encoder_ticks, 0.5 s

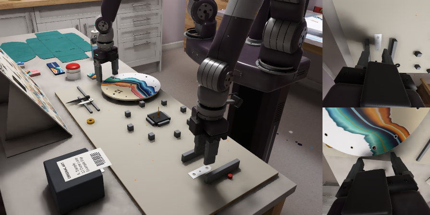R joints 28 35 25 96 1 22 -136, 404 -373 36, 1 0 -100, 96 30 1, 80. L joints 14 22 37 90 0 31 -25, 434 281 79, 0 1 -100, -19 -98 -1, 39. Torso joints 715. Base. Camera 863 685 562, -50 -70 -51, -83 56 3
2370,2451,2334,3144,2054,2304,500,80,2205,2294,2474,3071,2044,2396,1769,39,715,0,0,2048

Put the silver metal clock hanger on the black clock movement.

2371,2451,2334,3144,2055,2304,499,80,2189,2343,2472,3031,2051,2388,1904,39,715,0,0,2048
